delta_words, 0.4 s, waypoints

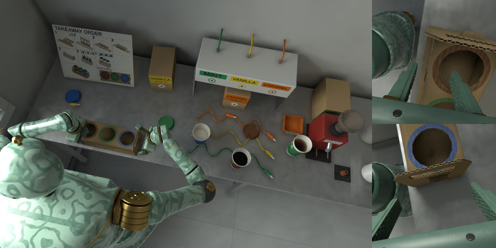R -189 1175 371, -48 87 11, 22 -1 98, 105. L -489 1187 402, -1 100 0, 23 0 97, 50. Base. Camera 1277, 1 93 37, 100 -1 0

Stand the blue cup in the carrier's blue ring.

R right 97 up 44 away 12 tipnear 2 ccw 1 tipright 10 open 5 L up 93 ccw 1 open 56 B500500500
